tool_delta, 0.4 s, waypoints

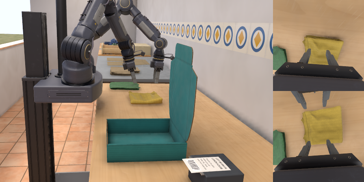R -3 338 1593, 26 96 6, 11 4 -99, 55. L 129 339 1610, -9 100 2, 12 3 -99, 53. Base. Camera 458, 1 25 97, 100 -3 0

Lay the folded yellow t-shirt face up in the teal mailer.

R502558496516499504500 L500559496516500499500
